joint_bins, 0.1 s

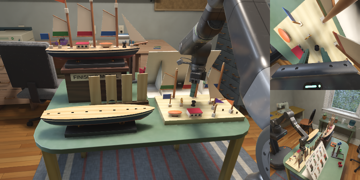R joints 8 64 57 2 61 -66, 669 -152 103, -1 3 -100, 83 -55 -3, 40. Torso joints 511. Base. Camera -97 303 524, 88 -18 -44, -19 -98 2

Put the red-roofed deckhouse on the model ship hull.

129 131 128 128 124 125 93 128 128 128 128
